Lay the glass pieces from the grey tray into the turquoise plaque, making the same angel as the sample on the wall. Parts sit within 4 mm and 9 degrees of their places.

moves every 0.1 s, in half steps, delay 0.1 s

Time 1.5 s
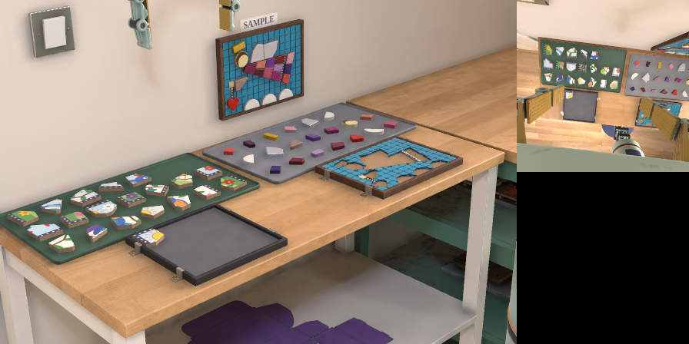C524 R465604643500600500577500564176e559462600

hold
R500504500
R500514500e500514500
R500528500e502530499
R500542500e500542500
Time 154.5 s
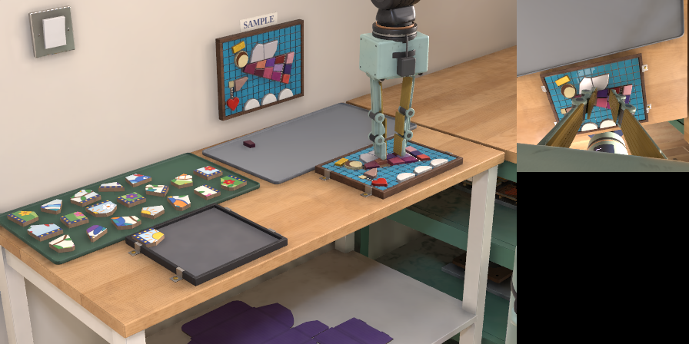C524 R567672675500600500593500537034e599486623

R494476502500496500507
R475470510500484500500
R452476519500470500500
R430482529500456500500
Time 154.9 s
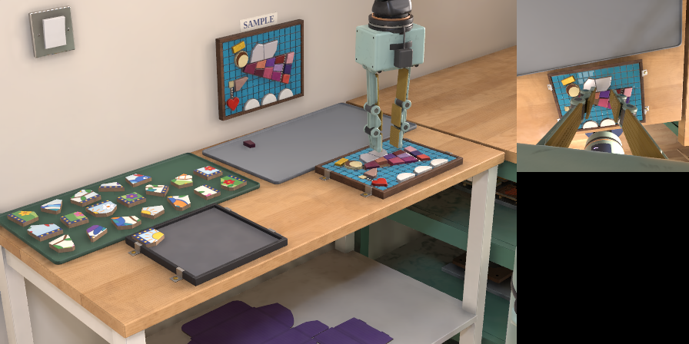C524 R562667677500600501588500548041e599485621

R418488533501446502500
R409496537501442502500
R409500537501442502500
R409502537499442503500
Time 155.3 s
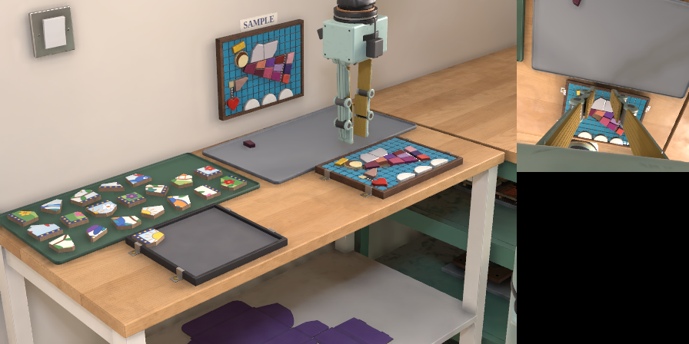C524 R546665683501600501565499576041e592488623

R410500535501442504500
R410502538503442505500
R407502538503442505500
R409502537502442503500
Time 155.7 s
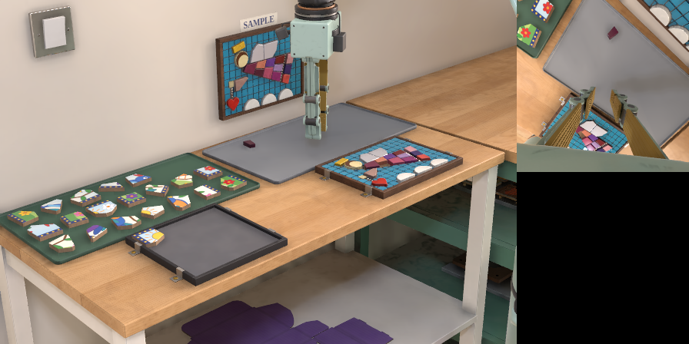C524 R526665691500600501527499596041e581494629

R409500537502442503500
R410500535503442505500
R412504534503442505500
R422514532502450503500
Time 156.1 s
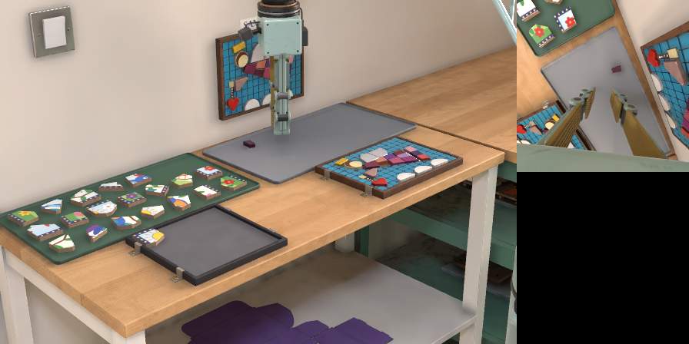C524 R504665700500600501478499597041e567504635

R436524527502460503500
R455530519503472505500
R474524511503484505500
R489514505503492505500
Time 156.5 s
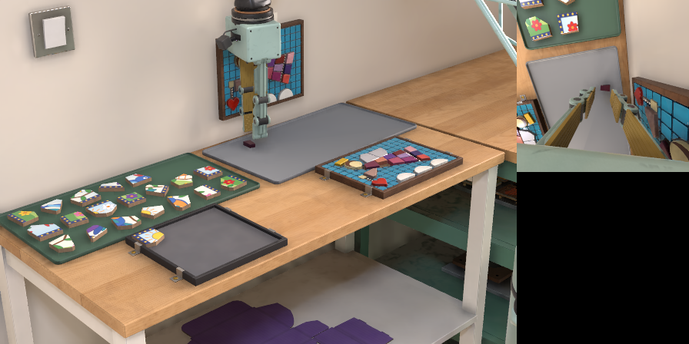C524 R494670704499600501456498590041e560510640

R497504502502498503500
hold
hold
R502506499
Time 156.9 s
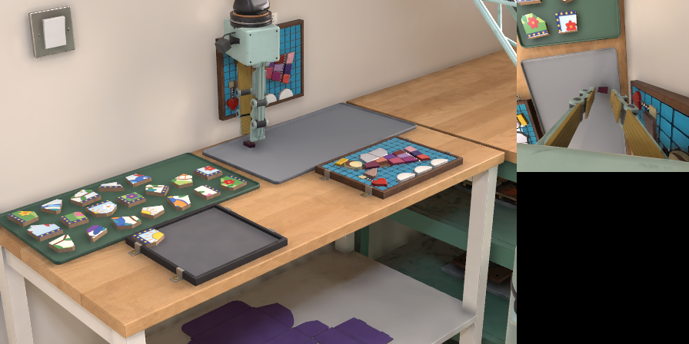C524 R493671705498600502455497589041e560510640

R500512500
R500518500
R501516502
R500512500
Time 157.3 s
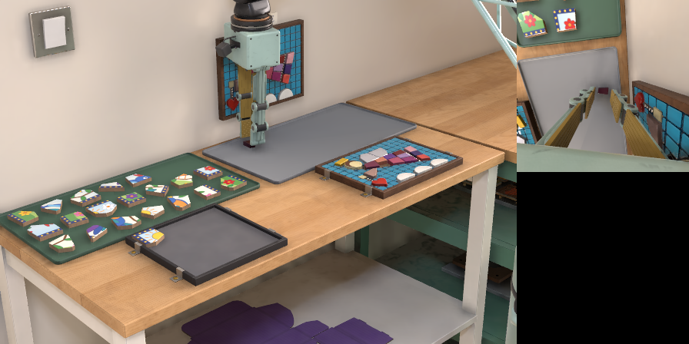C524 R493674705498600502455497589041e559512641

R500508500
hold
hold
R500500500500500500483
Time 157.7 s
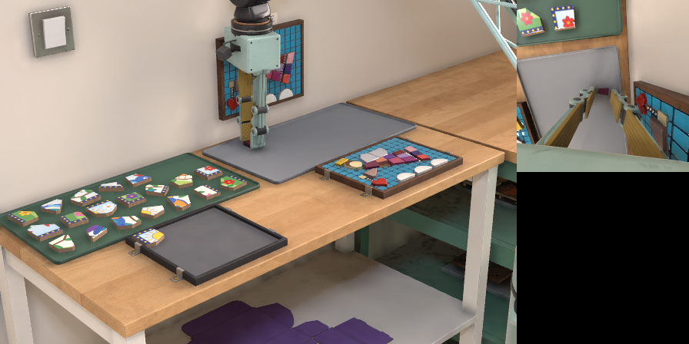C524 R493675705498600502455497589041e558512641

R500500500
hold
hold
hold
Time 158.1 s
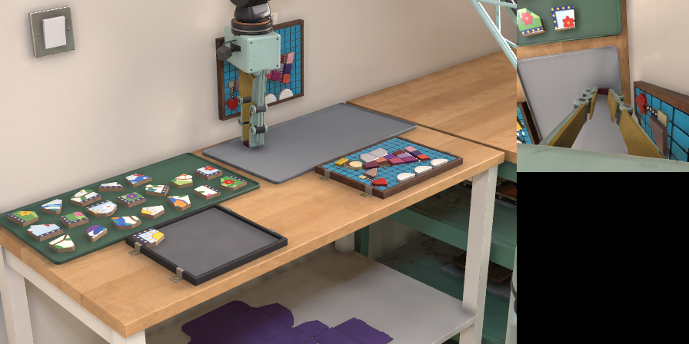C524 R493675705498600502455497589026e558512641

hold
R505488497500500500496
R512474492500504500500
R527460483500516500500
R542458476498530501500
R563466464497544499500
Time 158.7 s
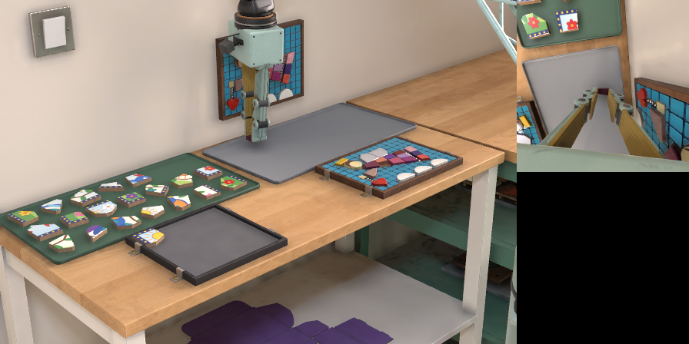C524 R497669702497600503463496593026e564506636

R577478456496556498500
R585492454496560498500
R588496451496560498500
R587500450496560498500
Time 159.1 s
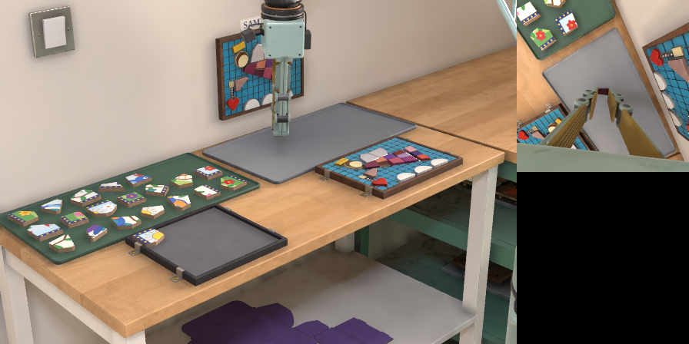C524 R514665693497600503503497600026e576496629

R587500450495560496500
R585500451495558496500
R587500450495558496500
R587500450496560498500
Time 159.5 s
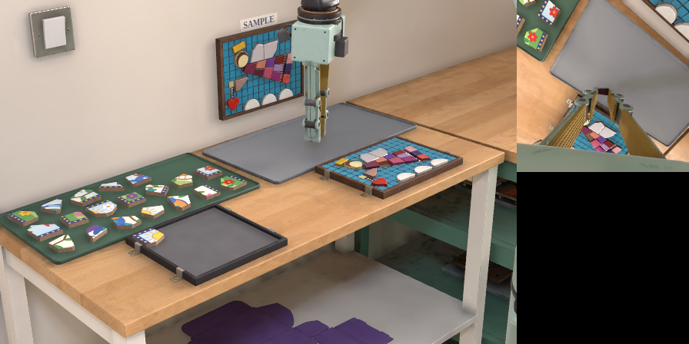C524 R530665683498600503541499591026e584491624

R587500450496560498500
R588500451495560496500
R586500452497558495500
R575510458497552495500
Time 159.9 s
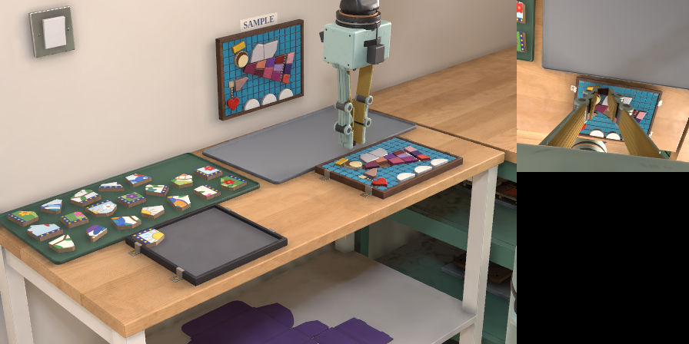C524 R549665673497600502577501564026e594485617

R563518464498542497500
R542524476498528497500
R524520486498516497500
R510512493498508497500
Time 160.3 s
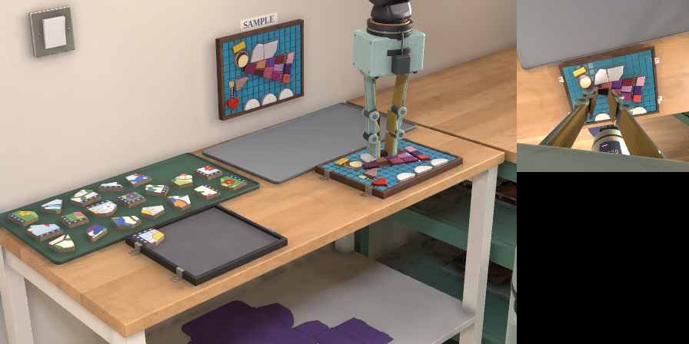C524 R563669664498600501594501535026e600483615

hold
hold
hold
R500504500
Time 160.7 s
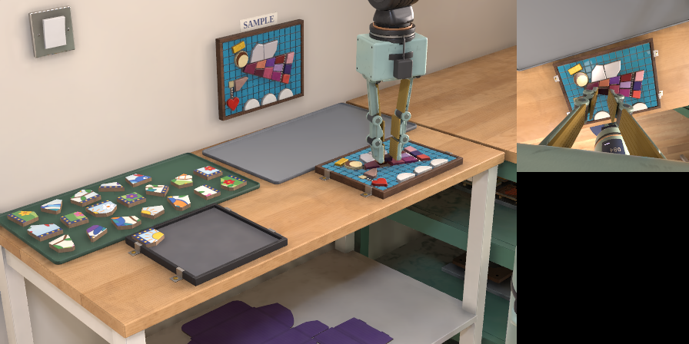C524 R564670664500600501594500533026e599483615

R500508500
R501510502
R500510500
R500508500
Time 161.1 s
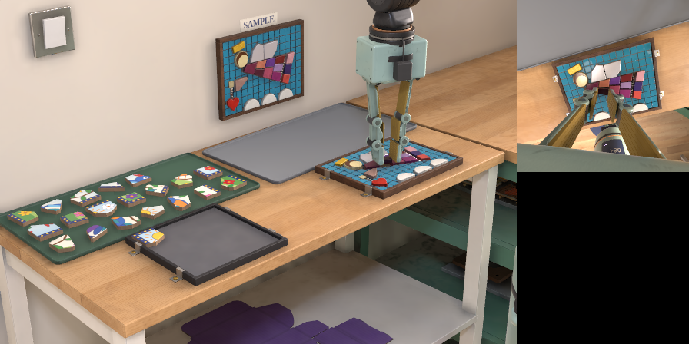C524 R564671664500600500594500533026e598484617

hold
hold
R500500500
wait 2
R500500500500500500510
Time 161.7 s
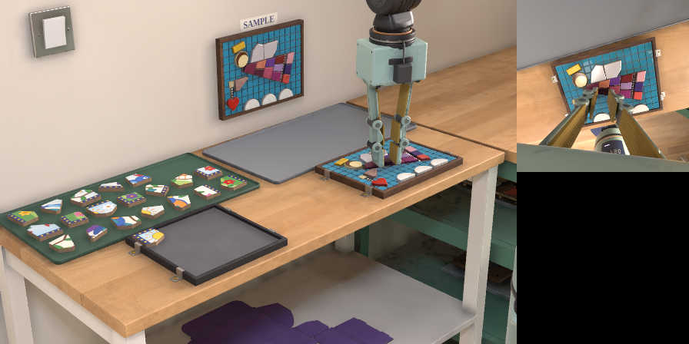C524 R564672664500600500594500533026e598484617

R500500500500500500508
hold
hold
hold
hold
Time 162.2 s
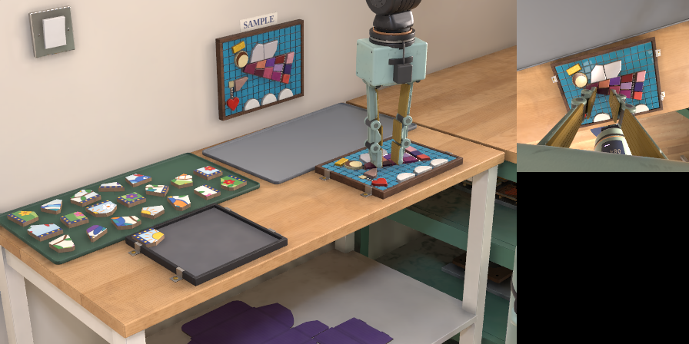C524 R564672664500600501594500533034e598484617

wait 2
R500494500
R500486500500500500540
R499482498500500500540
R496482498500500500540
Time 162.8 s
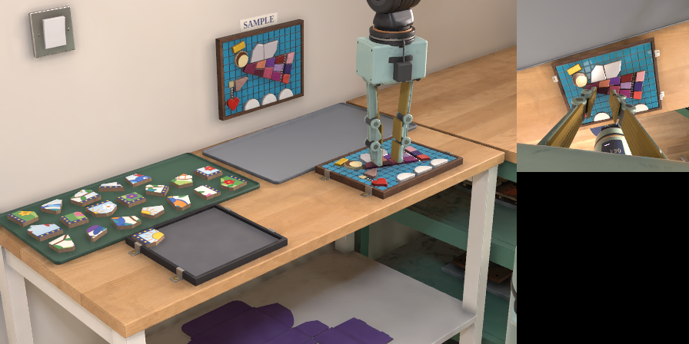C524 R564670664500600501594500533040e599483615

R493478493500500500540
R486470487500500500530
R474460477
R463452467
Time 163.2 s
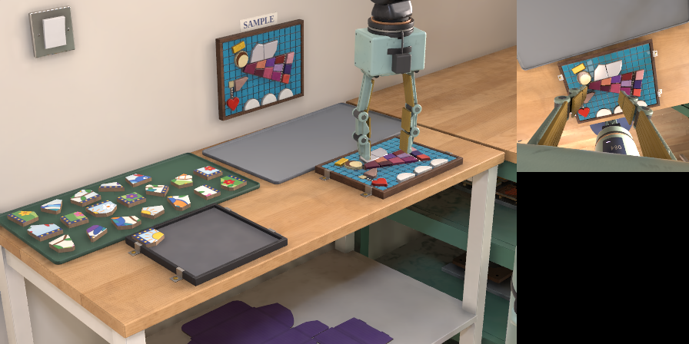C524 R562665662500600501594500533090e602481609

R450448456
R440450449
R434452443
R434456443
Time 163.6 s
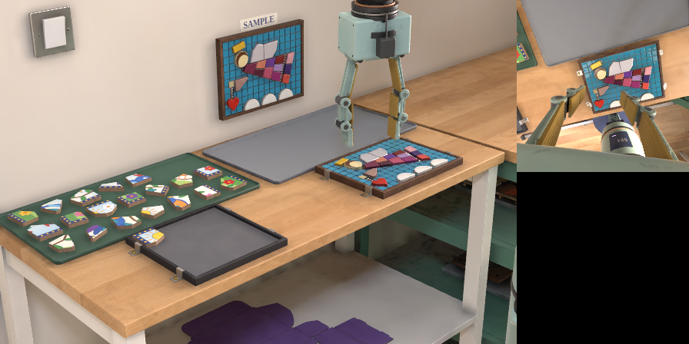C524 R550654652501600502594499533090e603477596

R439462447494498502500
R447470452
R462480466
R474488477
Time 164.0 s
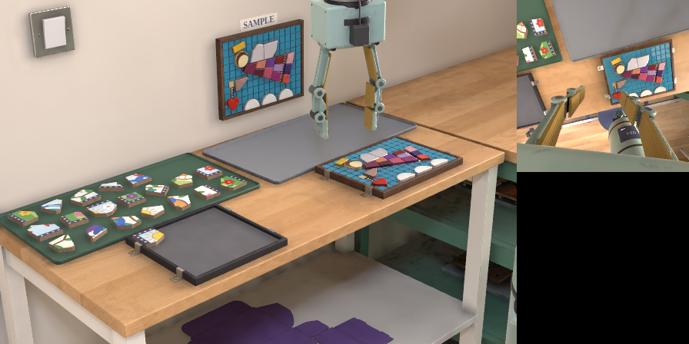C524 R538646641501600502594498534090e603476590

R486494490
hold
hold
hold
